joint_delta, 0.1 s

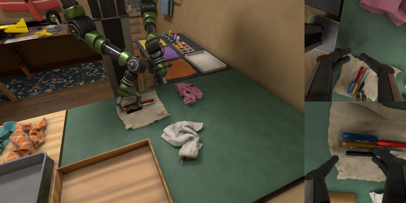R joints -38 10 67 -36 -95 -62, 431 -28 51, 0 0 -100, -22 97 0, 82, tips 0 -50 146, 12 49 146, -12 48 147. L joints -14 -26 103 -26 -43 -138, 337 192 63, 0 0 -100, 97 24 0, 22, tips 0 20 145, 12 -19 147, -12 -19 146. Torso joints 792. Base. Camera 986 -65 600, -68 21 -70, 32 95 -4

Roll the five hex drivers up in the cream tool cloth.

R491475531472562408501t500500500i500500500m500500500 L500500500500500500501t500500500i500499500m500500500 B500500500
